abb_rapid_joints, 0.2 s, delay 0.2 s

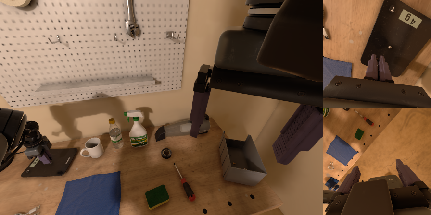R joints 157 3 -138 69 74 108 -68, 392 -9 1443, 0 0 -100, 0 -100 0, 94. L joints 115 34 123 68 50 39 110, 375 719 969, -5 -1 -100, 77 64 -4, 8. Torso joints 747. Base. Camera 241 35 1577, 75 32 -58, 39 -92 0
T_ROB_R: MoveAbsJ [157.2,2.6,-138.1,69.2,73.8,107.6,-67.9], vmax, fine, tool0;
T_ROB_R: g_MoveTo 94.0;
T_ROB_L: MoveAbsJ [115.4,34.0,123.4,68.4,50.0,38.8,110.2], vmax, fine, tool0;
T_ROB_L: g_MoveTo 7.8;
Set_torso [747.3];
Set_base [0.0,0.0,0.0];

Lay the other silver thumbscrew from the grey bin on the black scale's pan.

T_ROB_L: MoveAbsJ [107.6,38.7,131.4,59.6,46.9,38.8,111.7], vmax, fine, tool0;
T_ROB_L: g_MoveTo 0.0;
Set_base [0.0,-0.1,0.0];
